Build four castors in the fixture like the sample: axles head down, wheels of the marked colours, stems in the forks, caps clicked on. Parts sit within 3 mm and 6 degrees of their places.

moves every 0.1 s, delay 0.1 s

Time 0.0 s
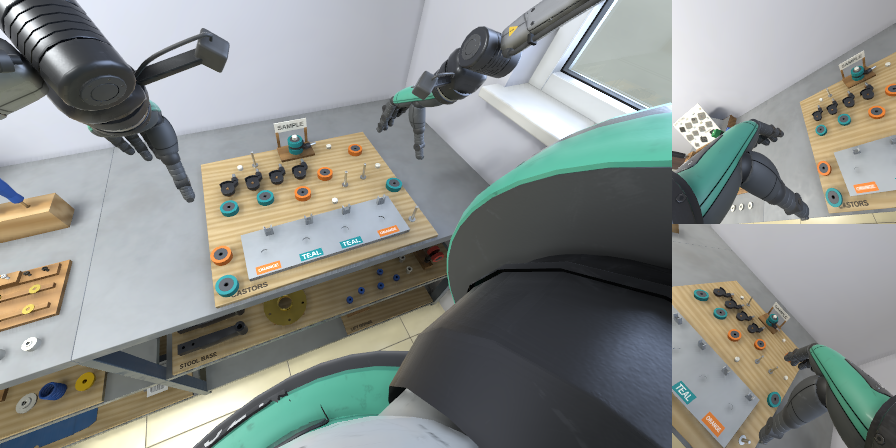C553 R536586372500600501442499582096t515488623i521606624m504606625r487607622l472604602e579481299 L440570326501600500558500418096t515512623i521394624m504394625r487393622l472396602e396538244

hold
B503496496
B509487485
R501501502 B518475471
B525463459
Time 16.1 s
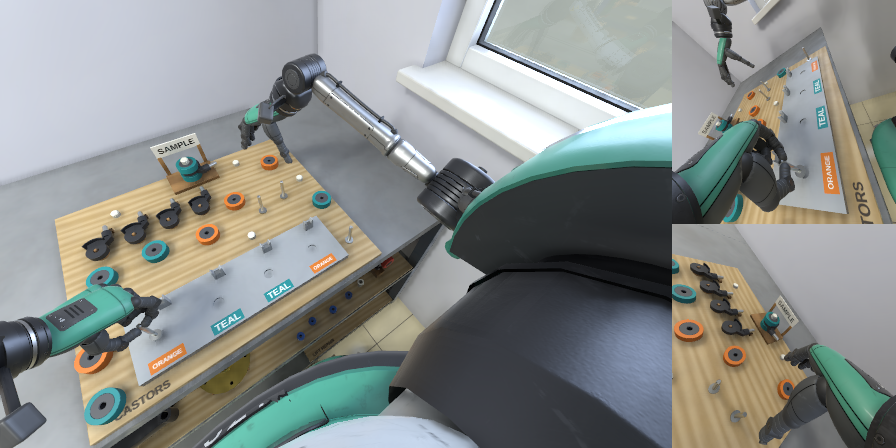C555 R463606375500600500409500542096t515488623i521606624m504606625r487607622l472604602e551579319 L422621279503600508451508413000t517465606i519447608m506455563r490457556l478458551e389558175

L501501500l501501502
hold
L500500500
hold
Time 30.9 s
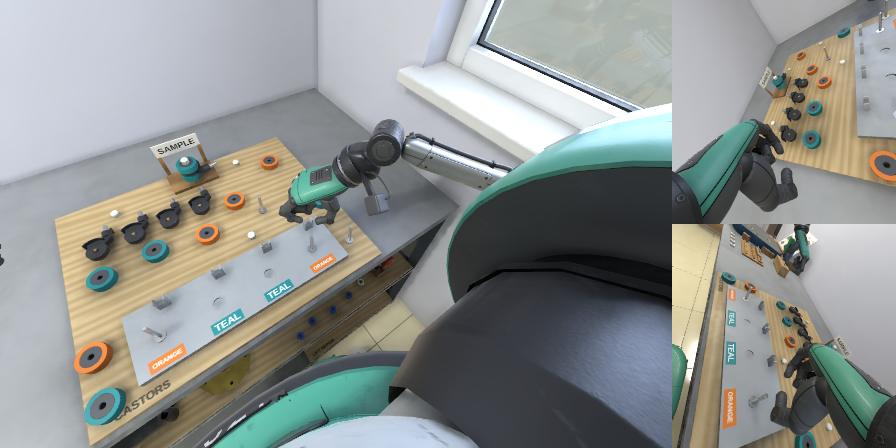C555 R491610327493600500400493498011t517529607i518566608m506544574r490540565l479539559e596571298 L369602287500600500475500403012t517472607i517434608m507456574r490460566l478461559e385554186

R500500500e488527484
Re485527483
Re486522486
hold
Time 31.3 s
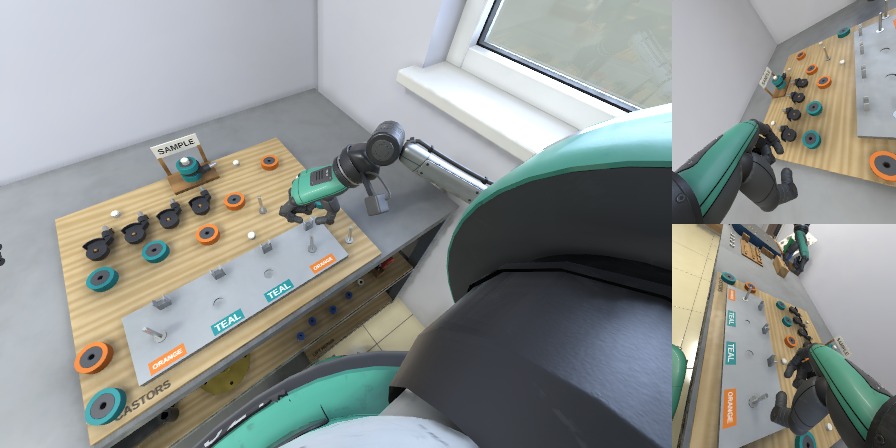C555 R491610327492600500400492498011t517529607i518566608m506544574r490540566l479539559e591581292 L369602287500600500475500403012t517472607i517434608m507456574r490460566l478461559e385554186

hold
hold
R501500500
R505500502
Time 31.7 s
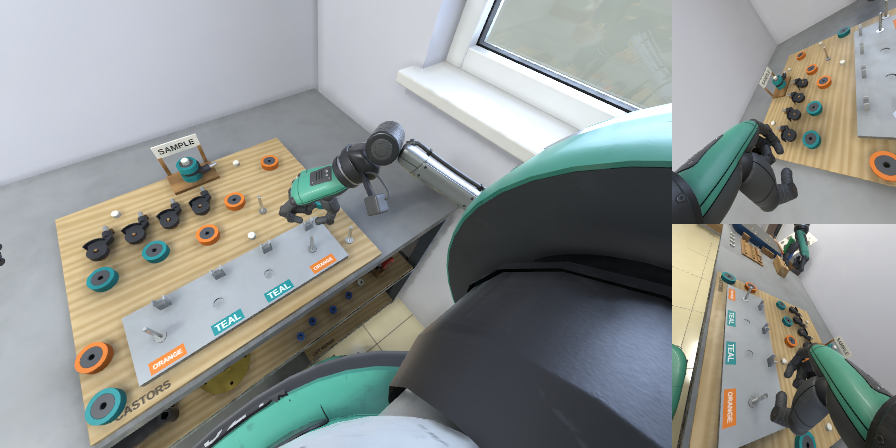C555 R491610327493600500400493498011t518529607i518566608m506544574r490540566l479539559e589584290 L369602287500600500475500403012t517472607i517434608m507456574r490460566l478461559e385554186

R511500504
R524503509
R536508513e516495479
R541517515500500501500e515497474
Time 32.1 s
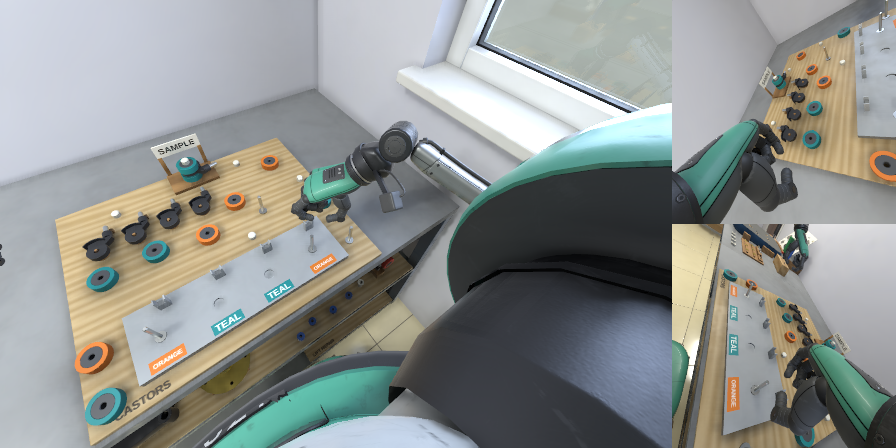C555 R499611329492600500400492498011t518529607i518566608m506544574r490540566l479539559e592582288 L369602287500600500475500403012t517472607i517434608m507456574r490460566l478461559e385554186

R539524514
R528526510
R514523505
R505515502
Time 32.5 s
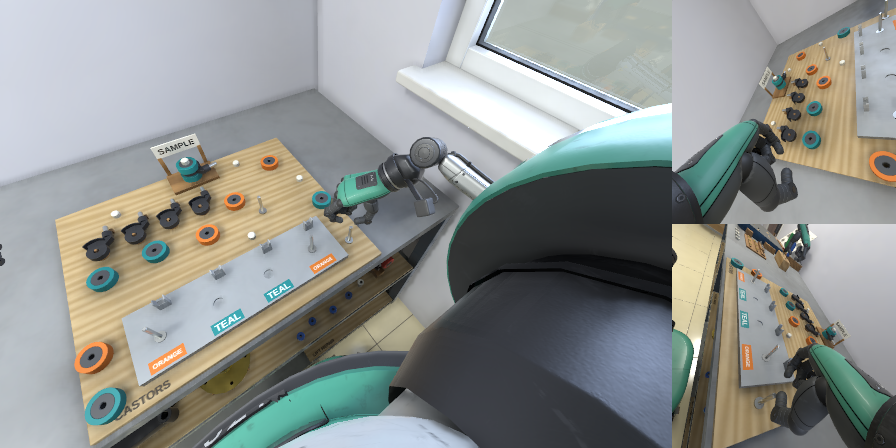C555 R512621334491600500400491498011t517529607i518566608m506544574r490540566l479539559e597581278 L369602287500600500475500403012t517472607i517434608m507456574r490460566l478461559e385554186

R501508500
hold
R500501500
hold
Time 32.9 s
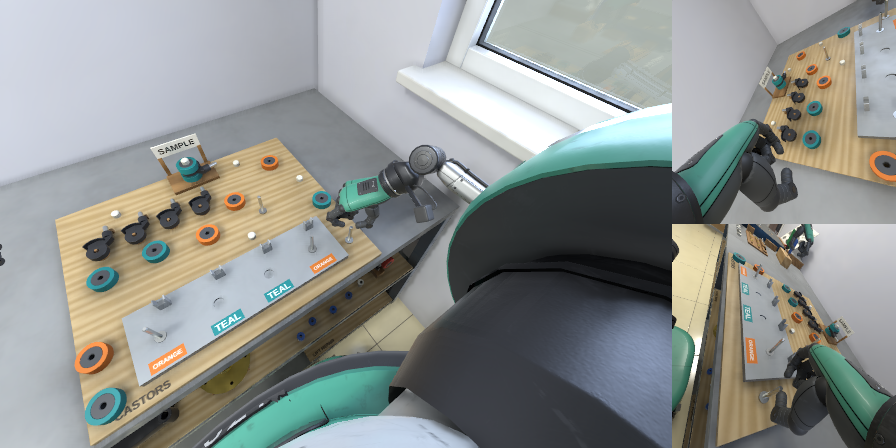C555 R513624334492600500400492498011t517529607i518566608m506544574r490540566l479539559e597582277 L369602287500600500475500403012t517472607i517434608m507456574r490460566l478461559e385554186

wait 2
R500503500t500505500i500495500
R501507501
R501510501i500495500
R500510500i501495500
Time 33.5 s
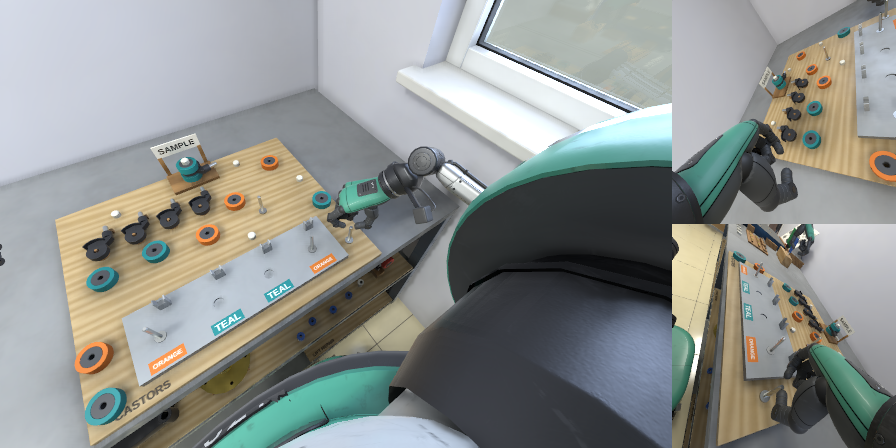C555 R513625335492600500400492498006t517532607i518563608m506544574r490540566l479539559e597582277 L369602287500600500475500403012t517472607i517434608m507456574r490460566l478461559e385554186

R500508500i501495500
R500505500t500501500i501495500
R500503500t500502500i500495500
Rt500503500i500495500
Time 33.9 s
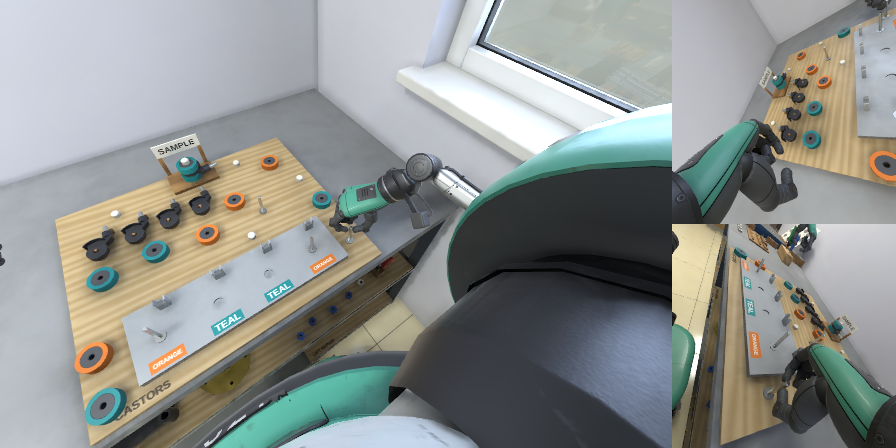C555 R513629335492600500400492498001t517534607i519557608m506544574r490540566l479539559e596583276 L369602287500600500475500403012t517472607i517434608m507456574r490460566l478461559e385554186

Rt500503499i500495499
R500500500t500500498i500498498r500500499
Rt501503497i501496497m500500497r500500497l500500498
R500499500
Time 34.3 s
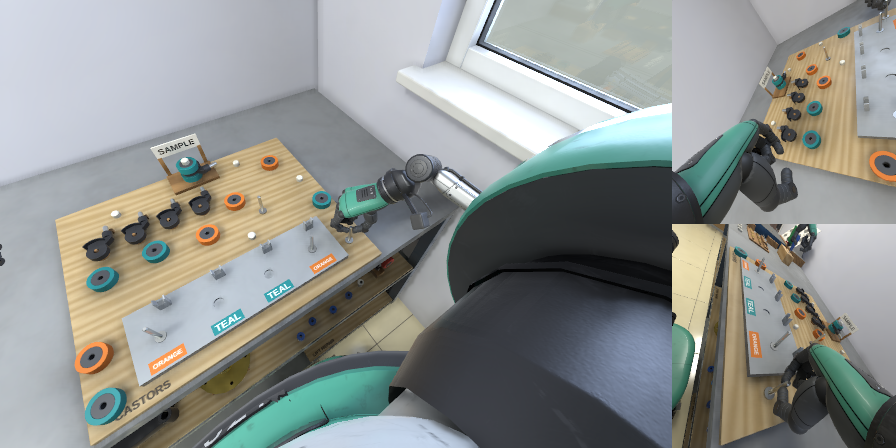C555 R513629335492600500400492498000t517535607i519555609m506544574r490540566l479539559e596583276 L369602287500600500475500403012t517472607i517434608m507456574r490460566l478461559e385554186

R500495500t501505498i501496498m500500497r500500497l501500497
R499489499m500500497r500500497
R495478497i501496498m500500497r500500497l501501498
R489467494500499500500m500500497r500500497l500500498
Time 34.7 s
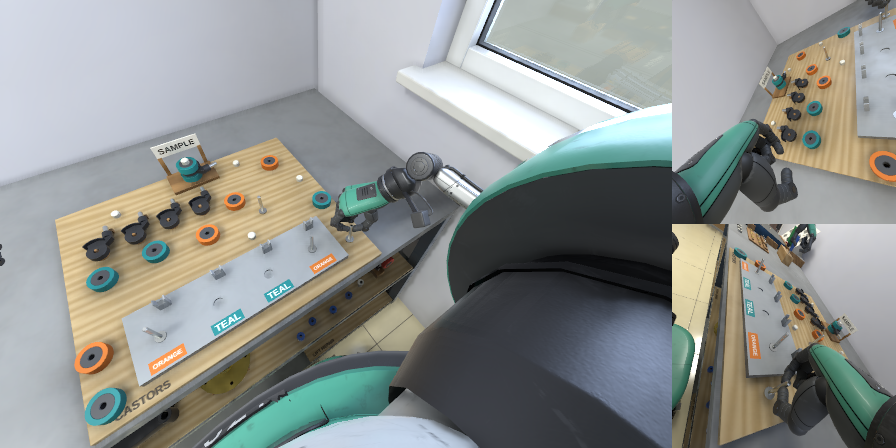C555 R513627335492600500400492498000t518535606i519554607m506544570r490540562l479539556e596582276 L369602287500600500475500403012t517472607i517434608m507456574r490460566l478461559e385554186

R478463488500498500500m500500497r500500497l500500498
R468465482500497500500
R461474478500497500500m500500497r500501497l500501498
R457483476500496500500
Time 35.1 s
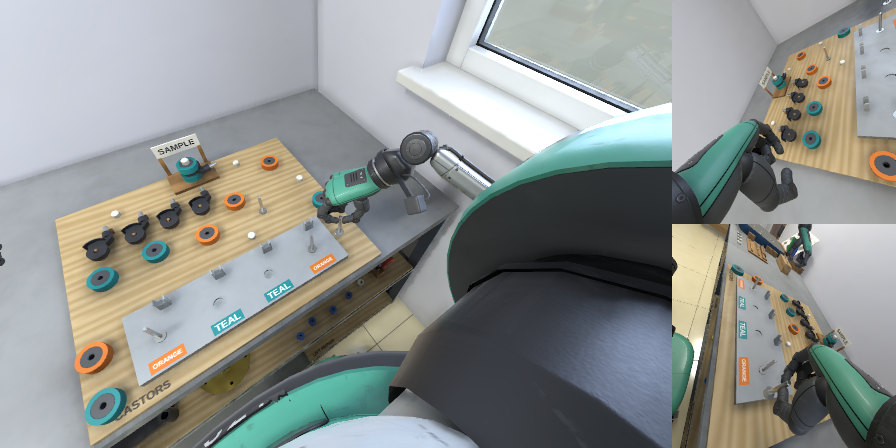C555 R504613330492600500400492496000t518535606i520554608m506544566r490540559l479539554e596581282 L369602287500600500475500403012t517472607i517434608m507456574r490460566l478461559e385554186

R455492475500496500500e476511524
R454500475500496500500m500501498r499501499l500501498e469517518
R454510475500496501500
R456518477500496501500
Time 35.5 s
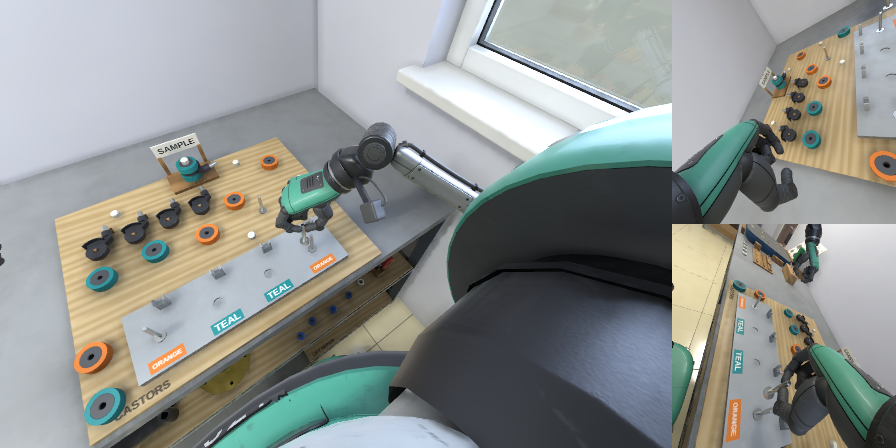C555 R488609321493600500401493491000t518535606i520554608m506544564r490541557l479540552e586585293 L369602287500600500475500403012t517472607i517434608m507456574r490460566l478461559e385554186

R464525480r500501499
R474529485500498501500
R485525491
R494518497
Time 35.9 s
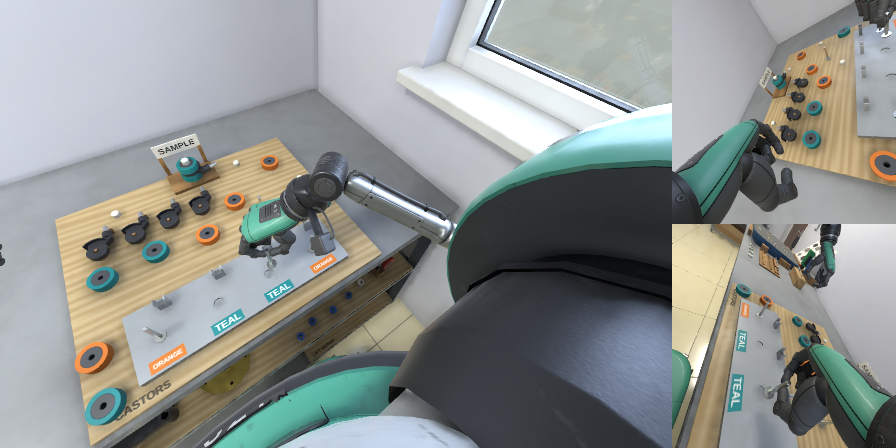C555 R470619311493600499401493486000t518535606i520554608m506545563r490542556l478541551e575592293 L369602287500600500475500403012t517472607i517434608m507456574r490460566l478461559e385554186

R499510500
R500505500
R500502500
hold
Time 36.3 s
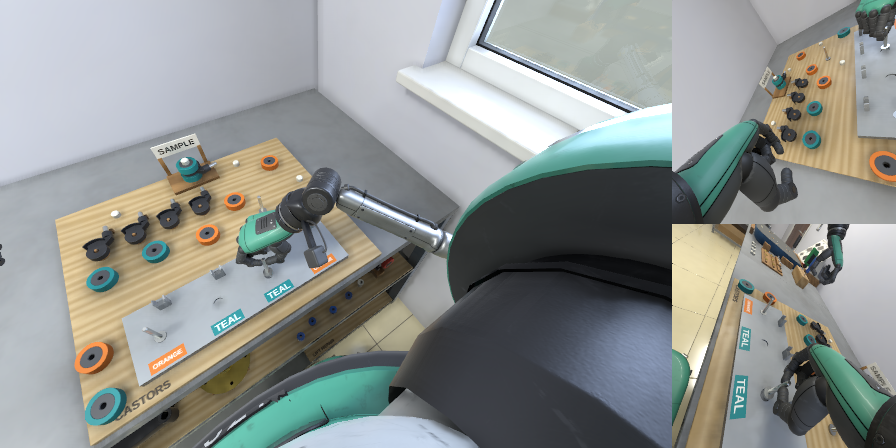C555 R468624311492600499401492485000t518535606i520554608m506545563r490542556l478541551e574593292 L369602287500600500475500403012t517472607i517434608m507456574r490460566l478461559e385554186

hold
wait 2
R501500500
R501501500
R500502500
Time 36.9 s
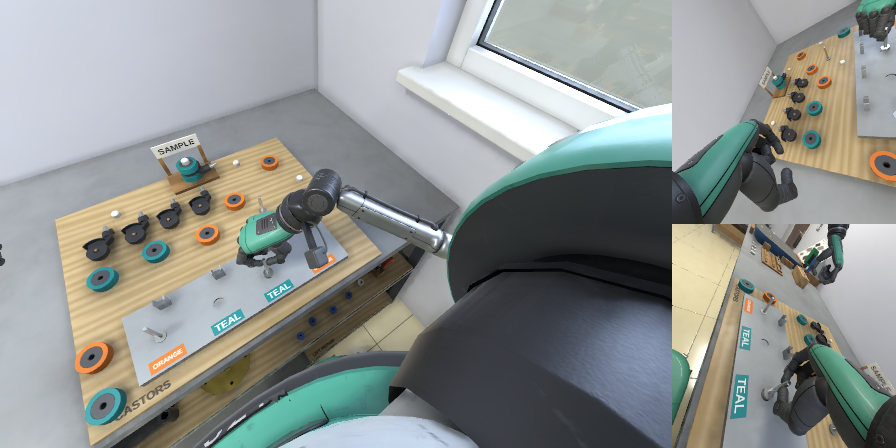C555 R469625311492600499401492485000t518535606i520554608m506545563r490542556l478541551e574593292 L369602287500600500475500403012t517472607i517434608m507456574r490460566l478461559e385554186

R500503500
R500504500
R500504500
R500503500
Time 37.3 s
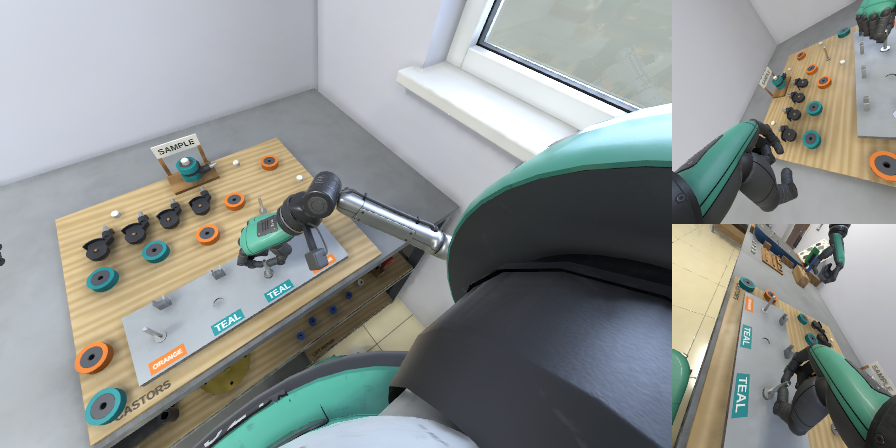C555 R469626311492600499401492485000t518535606i520554608m506545563r490542556l478541551e574593291 L369602287500600500475500403012t517472607i517434608m507456574r490460566l478461559e385554186

R500502500
hold
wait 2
Rt500502499i500498499
R500498500t501500500i500499500
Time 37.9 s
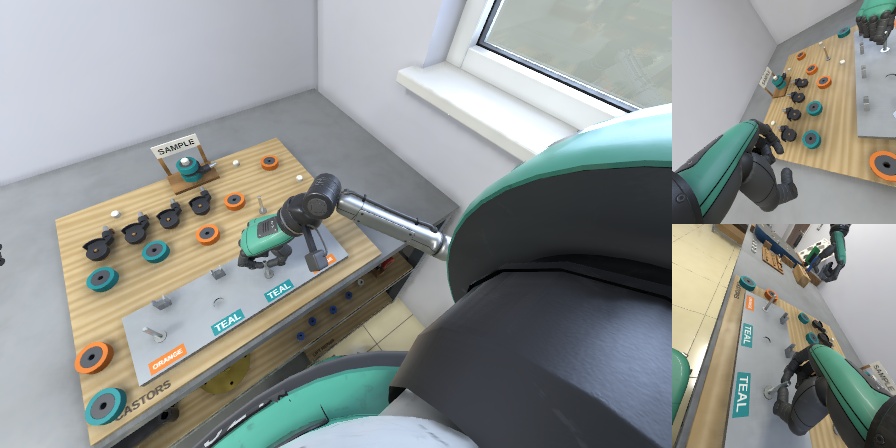C555 R469627311492600499401492485000t518535606i520554608m506545563r490542556l478541551e574593291 L369602287500600500475500403012t517472607i517434608m507456574r490460566l478461559e385554186

Rt500499500i500501500
R501498500t500498500i500502500
R501496500t500497501i500503500
R500492500t500496501i500503499
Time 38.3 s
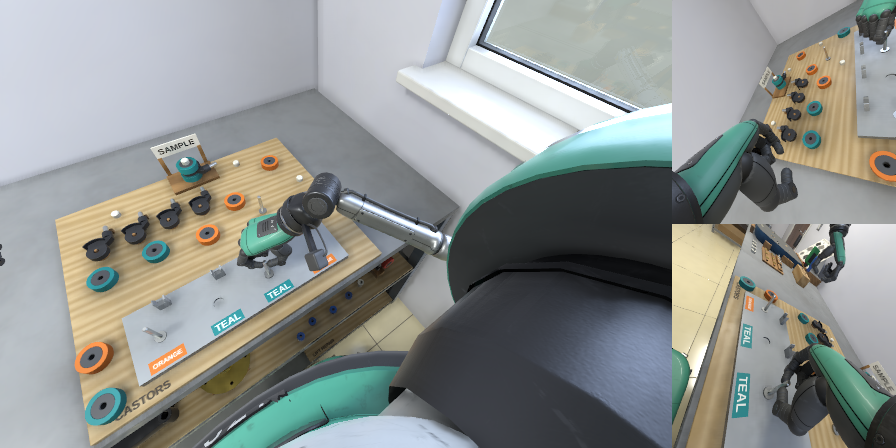C555 R469626311492600499401492485001t518534606i519555608m506545563r490542556l478541551e574593291 L369602287500600500475500403012t517472607i517434608m507456574r490460566l478461559e385554186

R499486501t499493501i499509500m500499504r500500503l500500502
R499483505500501500500t499496500m500498507r500499504l500499503
R496486518500505500500i498507500m500498508r500497504l501498506
R493492532500508500500t500501499m500500506r500499505l500499504
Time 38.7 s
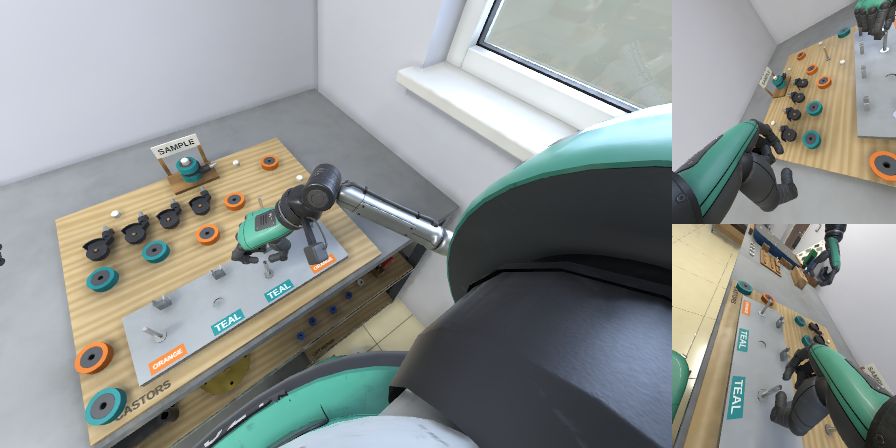C555 R468621312492600499401492486011t517528607i519563608m506543566r490542558l478541552e573593293 L369602287500600500475500403012t517472607i517434608m507456574r490460566l478461559e385554186

R490497543500511500500m500501505e481503510
R488500549500512500500r500500504l500500502e478503511
R488501552500513500500r500500502e477501512
R488502552500513500500r500500502
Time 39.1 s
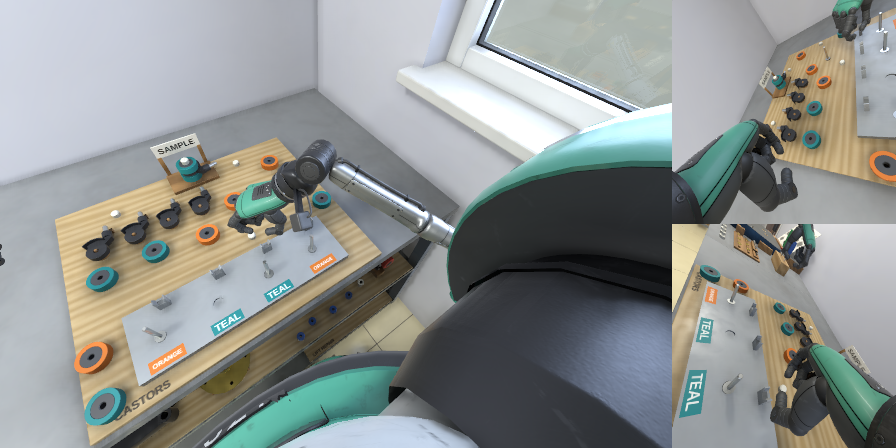C555 R465619328492600500400492500011t518528606i517566607m506543573r490541563l478540557e566593297 L369602287500600500475500403012t517472607i517434608m507456574r490460566l478461559e385554186

R489504549500513500500r500500502l501500502
R489506545501512500500
R492507535501509501500
R495507523501506501500
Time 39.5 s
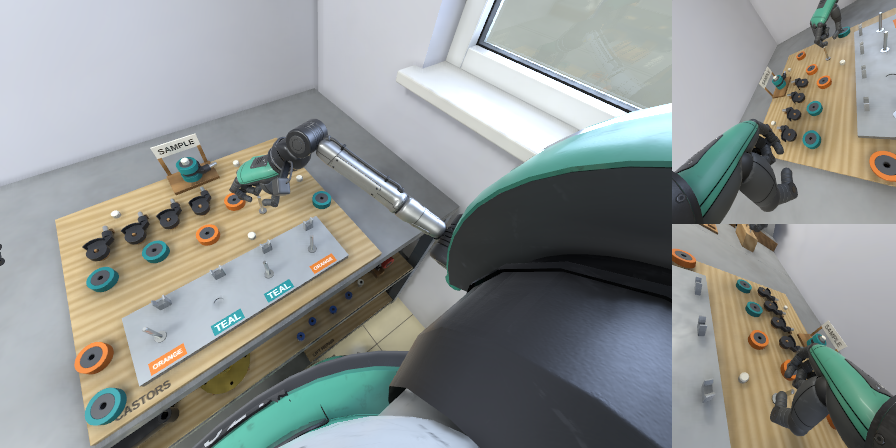C555 R460621349493600501402493519011t518528606i517566608m506544574r490540566l479539559e556592303 L369602287500600500475500403012t517472607i517434608m507456574r490460566l478461559e385554186

R497506511501503500500
R499504503
R500503500
hold
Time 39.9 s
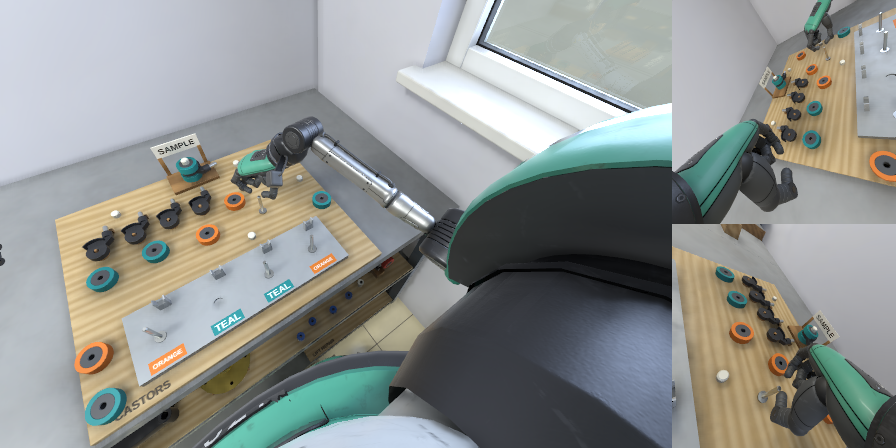C555 R458624356493600502403493524011t518528606i517566608m506544574r490540566l479539559e553592304 L369602287500600500475500403012t517472607i517434608m507456574r490460566l478461559e385554186

hold
hold
hold
R501503500t500505500i501495500
R501507500
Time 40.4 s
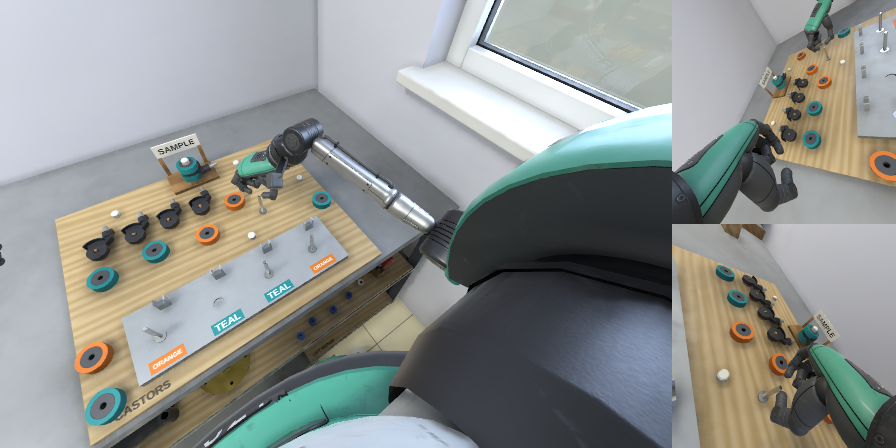C555 R458624356493600502403492524011t518529606i517566608m506544574r490540566l479539559e553592304 L369602287500600500475500403012t517472607i517434608m507456574r490460566l478461559e385554186

R501509500
R500509500i500495500
R500508500i500495500
R500506500t500501500
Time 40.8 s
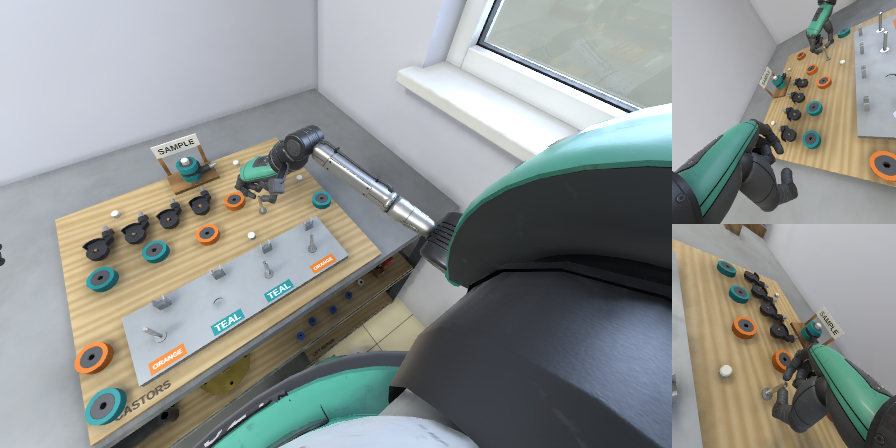C555 R458628356493600502403493524003t518534606i518560608m506544574r490540566l479539559e553593303 L369602287500600500475500403012t517472607i517434608m507456574r490460566l478461559e385554186

R500503499t500502500i501495500
R500501499t500503500i501495500
Rt500503500i501495500
R500500500t500500499i500499499
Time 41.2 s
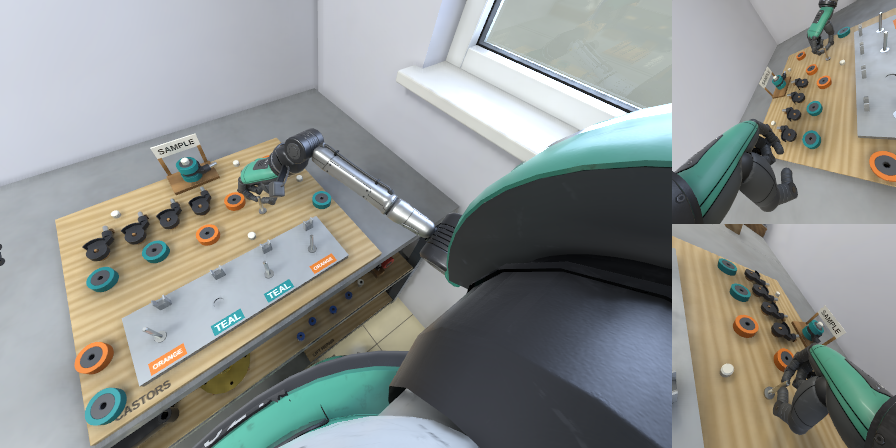C555 R458629356493600502403492524000t517535607i519555608m506544574r490540566l479539559e553593303 L369602287500600500475500403012t517472607i517434608m507456574r490460566l478461559e385554186

Rt500502498i500498498m500500499r500500498l500500499
Rt501504497i501497497m500500497r500500497l500500497
R500495500t501504498
R500489497t501504498i501496498m500500497r500500497
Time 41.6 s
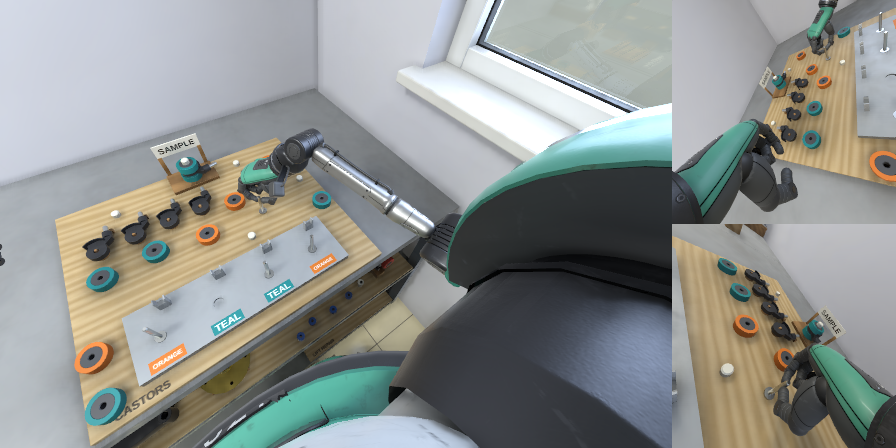C555 R458630356493600502403492524000t517535606i519554607m506544573r490540565l479540558e553593303 L369602287500600500475500403012t517472607i517434608m507456574r490460566l478461559e385554186

R498480487m500500497r500500497l501501498
R495475475m500500497l501501498
R493476462m500500497r500500497l501501498
R491480452m500500497r500500497l500500498
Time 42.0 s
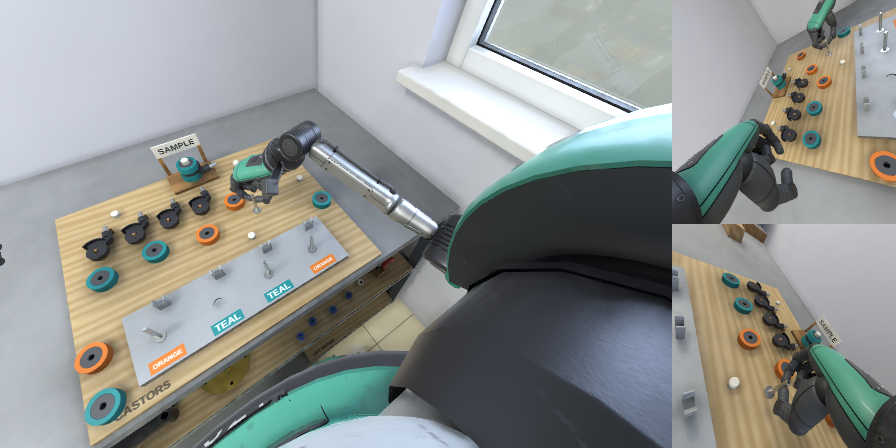C555 R457621348493600502403492524000t518536605i520554607m506544569r490540561l479540555e554593302 L369602287500600500475500403012t517472607i517434608m507456574r490460566l478461559e385554186

R490485447
R490489447m500500497r500501497l500500498
R489493446
R489496446
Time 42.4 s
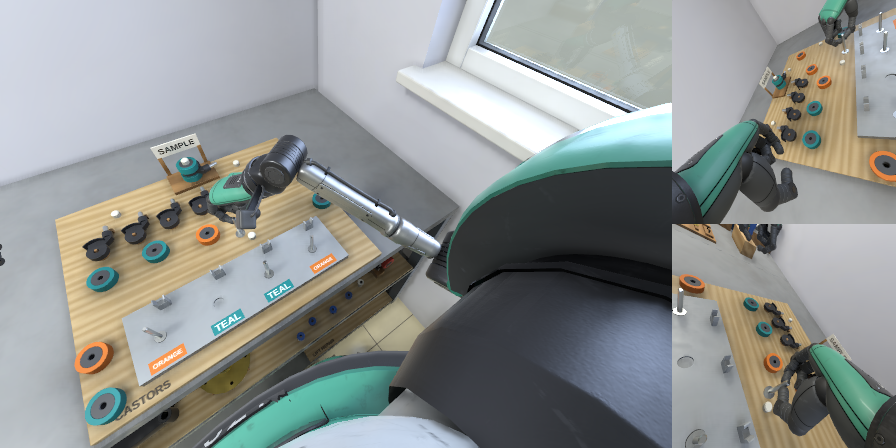C555 R453615326492600503403492524000t518536605i520554607m506544565r490541558l479540553e555596297 L369602287500600500475500403012t517472607i517434608m507456574r490460566l478461559e385554186

R490500446m500501498r499501499l500501499e493512477
R490505447
R491513453
R492518462t501504499r500501499
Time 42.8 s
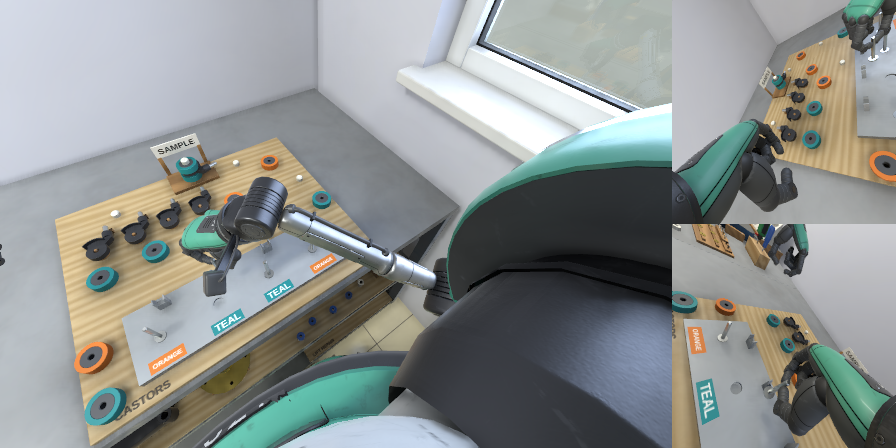C555 R449616306493600502403492524000t518536605i520554607m506545563r490542557l478541552e553601288 L369602287500600500475500403012t517472607i517434608m507456574r490460566l478461559e385554186

R495519476
R498516489
R500510496
R500505499499500501500
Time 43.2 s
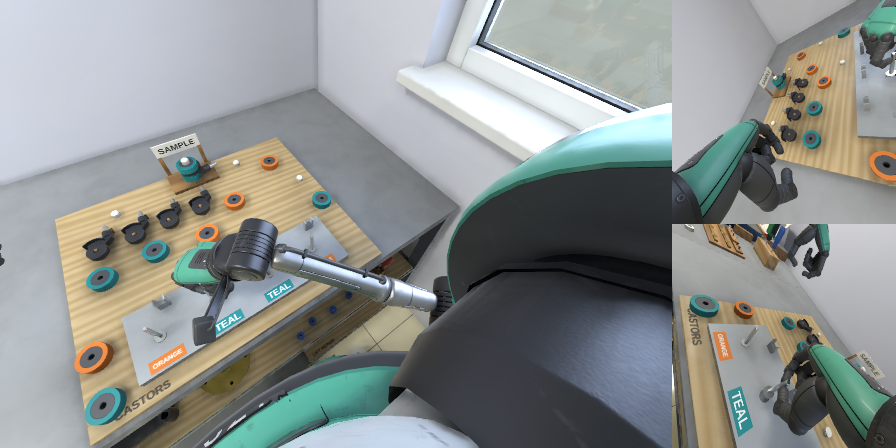C555 R446624295493600502403492524000t518536606i520554607m506545563r490542556l478542551e553603281 L369602287500600500475500403012t517472607i517434608m507456574r490460566l478461559e385554186

hold
R500500501500500500500
hold
hold
R501500500
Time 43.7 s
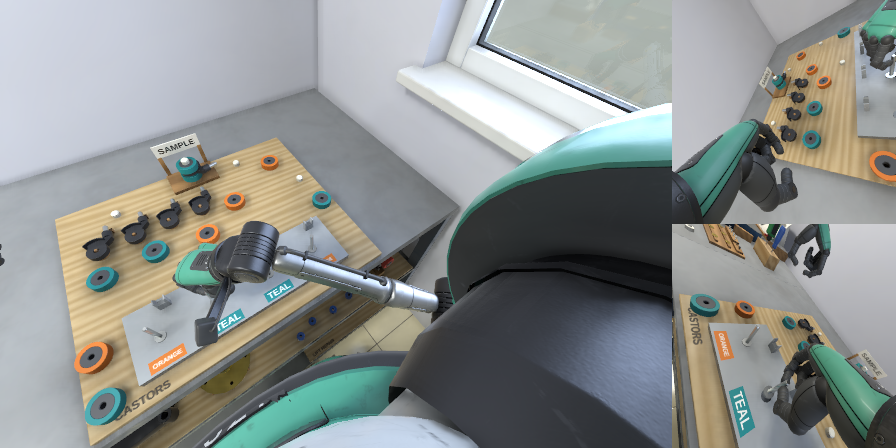C555 R446624295492600502403492524000t518536606i520554607m506545563r490542556l478542551e554603281 L369602287500600500475500403012t517472607i517434608m507456574r490460566l478461559e385554186

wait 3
R501500500
R502500501
R502500501
R502501500
R501502500
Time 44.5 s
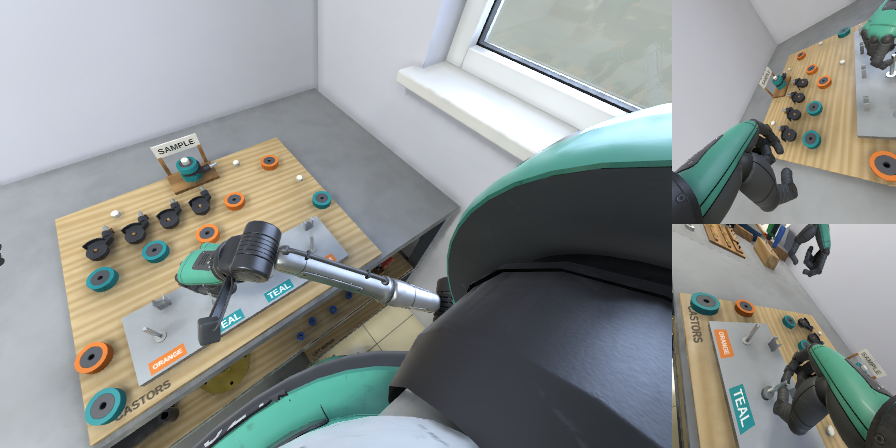C555 R447625295492600502403492524000t518536606i520554607m506545563r490542556l478542551e555603281 L369602287500600500475500403012t517472607i517434608m507456574r490460566l478461559e385554186

R500503500
R500504500
R500504500
R500503500
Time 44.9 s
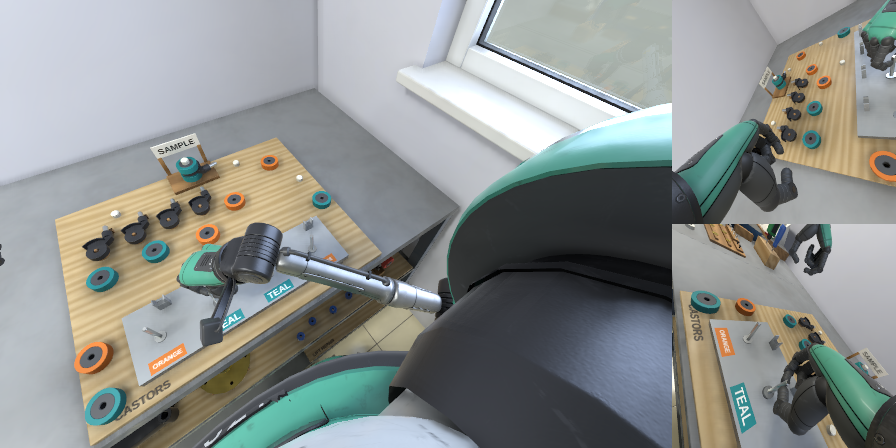C555 R447626295492600502403492524000t518536606i520554607m506545563r490542556l478542551e555603281 L369602287500600500475500403012t517472607i517434608m507456574r490460566l478461559e385554186

hold
hold
R500500500
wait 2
Ri500497499
R500499500t500501500i500499500
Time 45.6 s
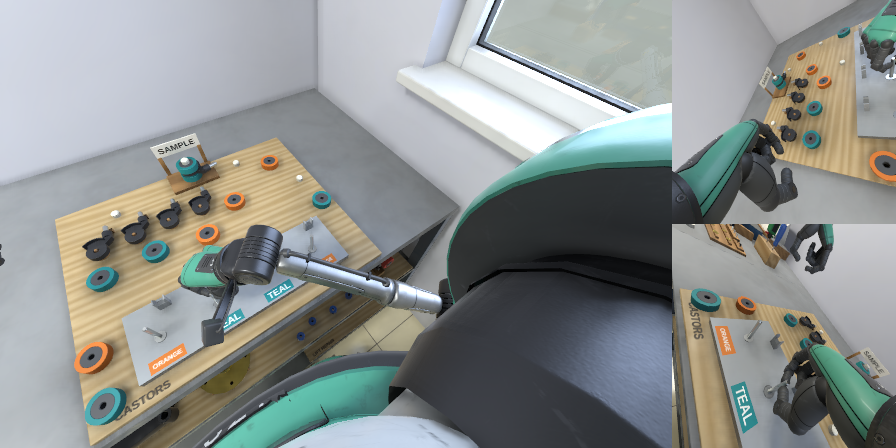C555 R447627295492600502403492524000t518536606i520554607m506545563r490542556l478542551e556603281 L369602287500600500475500403012t517472607i517434608m507456574r490460566l478461559e385554186

R500498500t500499500i500501500
R500497499t500498500
R501496499t500498500i500502499
R500492500t500497500i500502500
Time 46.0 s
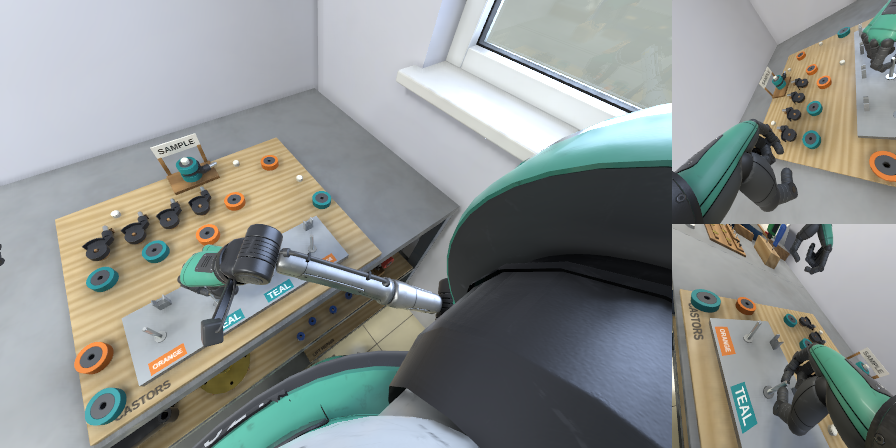C555 R447626295492600502403492524001t518535606i519555608m506545563r490542556l478542551e555603281 L369602287500600500475500403012t517472607i517434608m507456574r490460566l478461559e385554186

R499483501t500494500i499507500m500500502r500499501l500499501
R495473503500499500500t500494501i499509500m500499506r500497503l500498504
R486469510500495499500t500497500r500498506l500499503
R476472516500491498500i499504500m500500506l501498503
